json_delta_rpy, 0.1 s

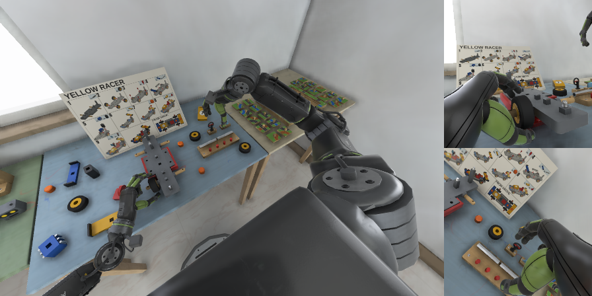R 477 -254 205, 1 1 -100, 98 19 1, 74, tips 15 3 124, 24 92 125, 6 91 125, -10 40 66, -21 39 59. L 427 57 54, 45 -73 -52, -75 1 -66, 66, tips 15 -6 125, 24 -87 125, 6 -87 125, -10 -41 63, -22 -40 57. Base. Camera 86 -40 583, 53 -33 -78, -53 -85 0

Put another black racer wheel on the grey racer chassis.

{"left": {"grip": 0.68, "ring": {"ring_x": 0.0, "ring_y": -1.0, "ring_z": 1.3}}}
